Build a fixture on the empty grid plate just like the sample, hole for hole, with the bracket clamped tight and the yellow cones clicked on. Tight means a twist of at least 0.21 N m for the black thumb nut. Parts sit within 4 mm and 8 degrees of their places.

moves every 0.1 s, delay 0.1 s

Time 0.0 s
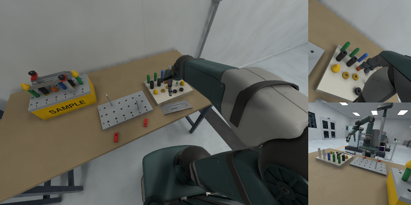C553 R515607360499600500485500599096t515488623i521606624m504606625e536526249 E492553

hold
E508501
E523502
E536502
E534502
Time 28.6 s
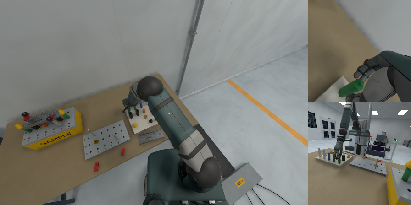C554 R439698381500600500438500579034t515522624i524571625m506571625e492573320 E500554

hold
Rt500505500i500495500m500495500
hold
Rt500505500i500495500m500495500
Rt500504500i500495500m500495500
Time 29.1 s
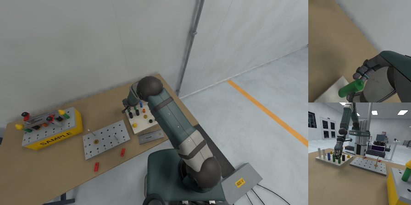C554 R439697381500600500438500579025t515527624i524567625m506566625e492573320 E500554

Rt500504500i500495500m500495500
Rt500504500i500495500m500495500
Rt500504500i500495500m500495500
Rt500499500i500499500m500495500
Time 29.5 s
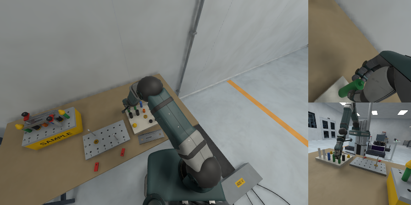C554 R439697381500600500438500579017t516530625i524561626m506561626e492573320 E500554

Rt500504499i499498499m500499499
Rt501511497i499496499m500497498
Rt501514496i499495498
Rt501512497m500496498
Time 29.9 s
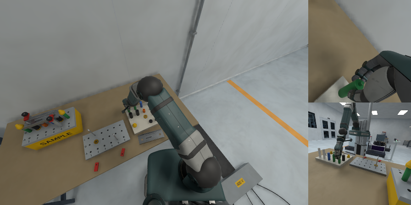C554 R439697381500600500438500579015t516531624i524561626m506560625e492573320 E500554

R500496500i499494498m500494498
R500488500t501512497i499493498
R498480498
R495476494500499500500m499494497
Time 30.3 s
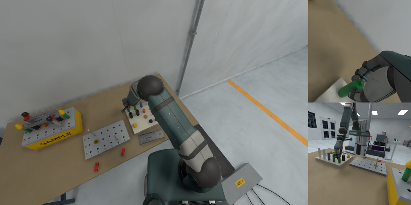C554 R439693380500600500438500579015t515531624i524561625m507560626e492570319 E500554

R488477486500496500500
R478482475500494499500
R470486466499492500500
R465488462500491500500
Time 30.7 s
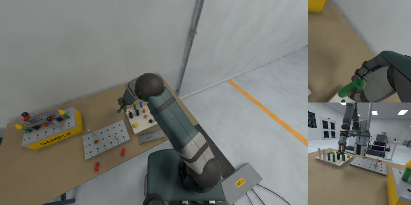C554 R431685371500600500432500573014t515531624i525561625m506560625e490563312 E500554

R464489461500490500500
R463490460500490500500t501514496i498493498
R463491459499490500500t501516495i498492497m500494497
R463491459499490500500
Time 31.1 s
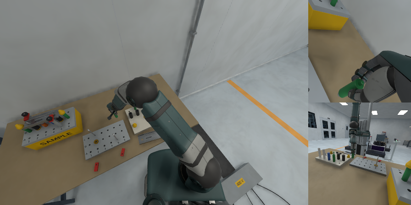C554 R416681355500600500422500563014t515531624i524561625m506560625e485561303 E500554

R463491459500490500500
R463491459500490501500
R462492459500491501500
R462493458499491500500
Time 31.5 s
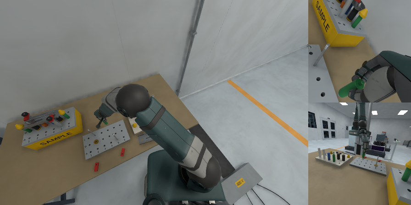C554 R400677338500600500414500551014t515532624i524561625m506560625e479561295 E500554

R463494459499491500500
R463496459500491500500
R465504460500491501500
R468516463500492501500
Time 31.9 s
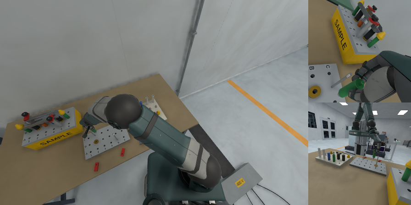C554 R385676321500600500408500539014t515532624i524561625m506560625e472564288 E500554

R472526468500494500500
R476532473500495500500
R482531480500496501500
R490524487
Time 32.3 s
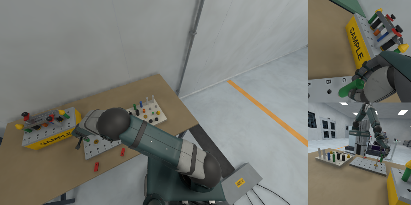C554 R375689310501600500405501531014t515532624i524561625m506560625e465576284 E500554

R496515494500499501500
R499509497
hold
hold
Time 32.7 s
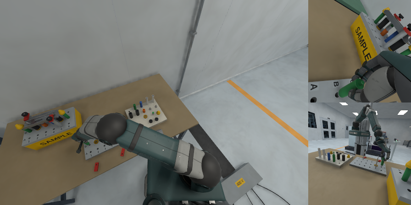C554 R373694308500600500405500530014t515532624i524561625m506560625e463580284 E500554

R500500500
hold
hold
R501500500
R502501499500501501500
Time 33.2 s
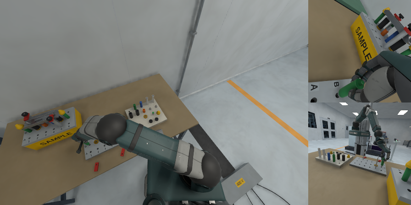C554 R373694308500600500405500530014t515532624i524561625m506560625e463580284 E500554

R502502499t503516495
R501503500
R501503500
R500503500
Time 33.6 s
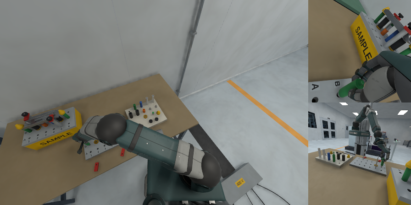C554 R374695308499600500405499531014t516532624i524561625m506560625e463580284 E500554

R500503500
R500505500
R501505500
R501505500
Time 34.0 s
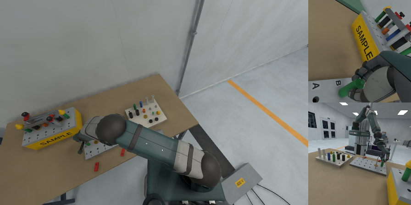C554 R374697308499600500405499531014t516532624i524561625m506560625e462582284 E500554

R500505500
R500506500
R500506500
R500504500
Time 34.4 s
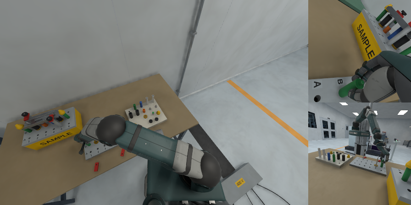C554 R374699308499600500405499531014t516532624i524561625m506560625e461584284 E500554

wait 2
Rt501508498i499496499m500497499
Rt500499500i500499500m500499500
Rt500498500i500502500m500502500
Rt500496500i500504500m500504500
Rt500492500i500510500m500511500
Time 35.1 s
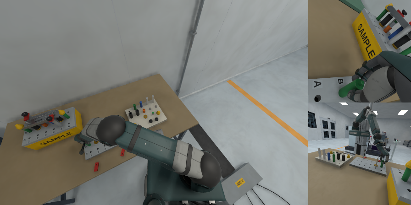C554 R374700308499600500405499531019t516529624i524563625m506562625e461584284 E500554

Rm500510500
Ri500505500
Rt500499500m500502500
hold
hold
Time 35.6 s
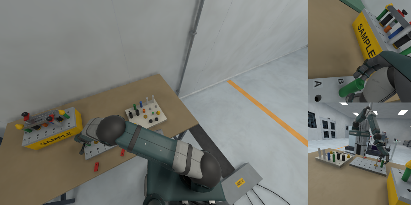C554 R374700308499600500405499531034t515522624i524571625m506572625e461584284 E500554

R501494500
R501484500
R503474502500501500500
R506466506
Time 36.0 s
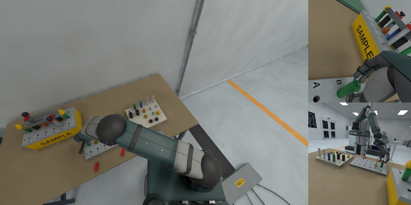C554 R374694309499600500405499532034t515522624i524571625m506572625e463579284 E500554

R514463513500503500500
R523463521500505500500
R530469527500506499500
R534478530500507499500
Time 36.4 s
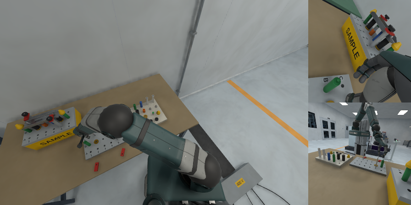C554 R383679316498600500407498537034t515522624i524571625m506572625e471565286 E500554

R536489533500508499500
R538496536500508499500
R540500537500509499500
R541502538500509499500
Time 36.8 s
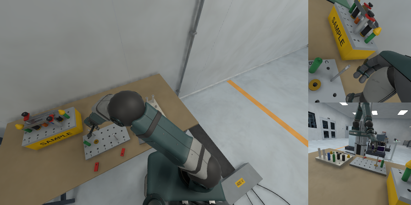C554 R399676331499600500412499548034t515522624i524571625m506572625e479559292 E500554

R540502538500509500500
R540502538500510500500
R541503538500510499500
R542503539500510499500
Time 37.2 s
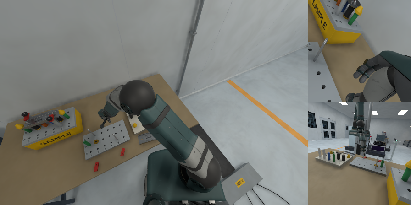C554 R415677346499600500420499560034t515522624i524571625m506572625e486556299 E500554

R541503539500510500500
R541504538500510500500
R542504538500510499500
R542505538500510499500
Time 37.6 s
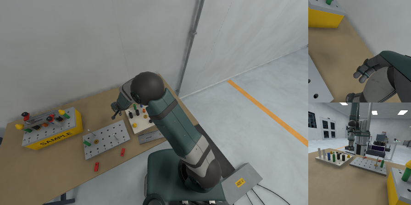C554 R432679362499600500430500572034t515522624i524571625m506572625e493555306 E500554

R542505538500510500500
R541505538500510500500
R541505538500510500500
R542505538500510500500
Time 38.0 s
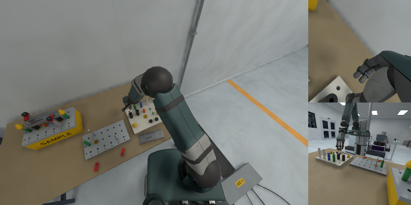C554 R449681377500600500442500581034t515522624i524571625m506572625e499557314 E500554

R541506536501509500500
R538507534501509500500
R531508527500507500500
R520509518500504499500
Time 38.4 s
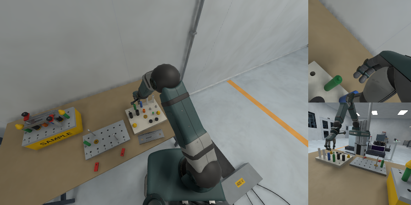C554 R464684391500600500453500588034t515522624i524571625m506572625e506561321 E500554

R511509510500502500500
R506506505
R503504502
R502501501500500500500
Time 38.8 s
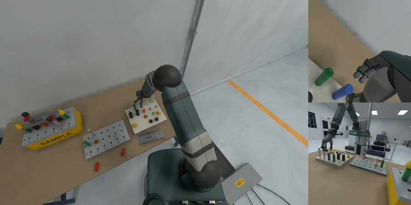C554 R467687393500600500455500589034t515522624i524571625m506572625e507563323 E500554

R501500500
hold
hold
R499508501
R498516501
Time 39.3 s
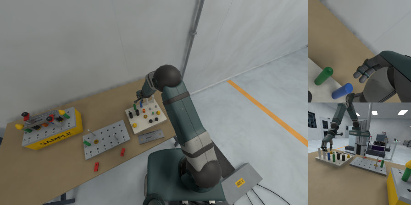C554 R467687394500600500455500589034t515522624i524571625m506572625e506564324 E500554

R498521501
R499519501
R500512500
hold
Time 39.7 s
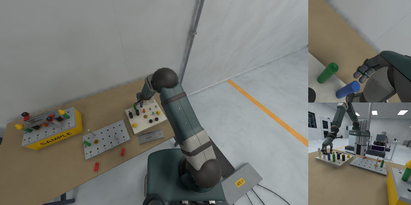C554 R466695394500600500455500589034t515522624i524571625m506572625e505569326 E500554

hold
hold
Rt500506500i499495500m500496500
hold
Rt500505500i500495500m500496500
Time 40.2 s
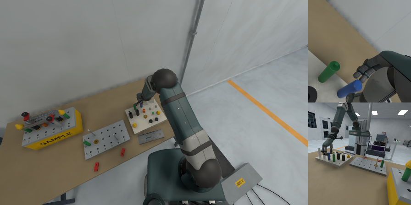C554 R466695394500600500455500589029t515525625i524569625m506569625e505569326 E500554

Rt500505500i500495500m500496500
Ri500495500m500496500
Rt499504500i500495500m500496500
Rt499500500m500496500
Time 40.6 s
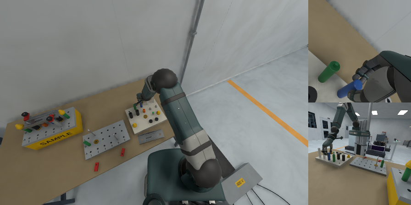C554 R466695394500600500455500589019t516530625i524563626m506564625e505569326 E500554

Ri500500499m500496501
Rm500496500
Rt500503500i500499500m500500499
Rt501509498i499496500m500498499
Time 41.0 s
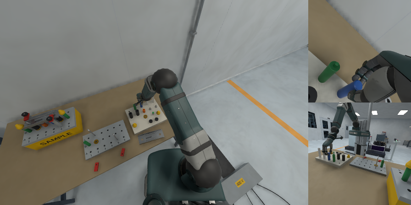C554 R466695394500600500455500589018t515529625i524562625m506561626e505569326 E500554

Rt501514496i499493499m500496498
Rm500495498
Rt501511497i499493498
R500496500t501510497
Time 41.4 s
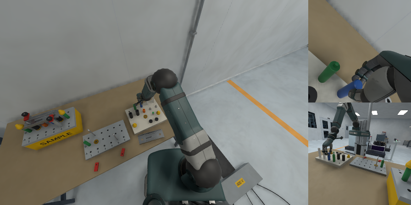C554 R466695394500600500455500589015t515532624i524562626m506561625e505569326 E500554

R500489499
R499479498500499500500
R497471496
R493466492500498500500t501511497m500495498
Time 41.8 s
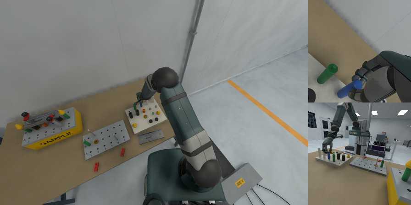C554 R466689393500600500454500589015t515532624i524561626m506561625e506564323 E500554

R487462485500496500500t501513496i499492497m499494497
R482462479500495500500t502514495m499493497
R480467476500494500500t502515495i498492497
R476477472499493500500
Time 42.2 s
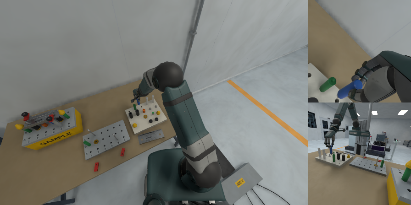C554 R460674387500600501449499586014t515532624i524561625m506561625e506553314 E500554

R470489466499492500500
R466499462499491500500
R465503459500490500500
R464505459500490500500
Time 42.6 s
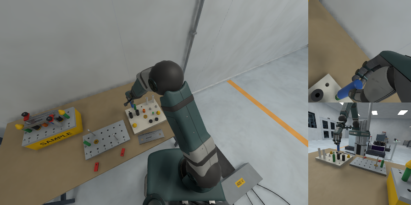C554 R448670372500600500439500579014t515532624i524561625m506560625e502549306 E500554

R465509459500490500500
R464512460500490500500
R464514459500490500500
R465515459500490500500
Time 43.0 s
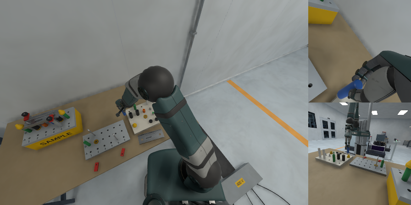C554 R433674356500600500428500569014t515532624i524561625m506560625e493551301 E500554

R466516459500490500500
R466516460500490500500
R465516460500490501500
R467517462500491501500
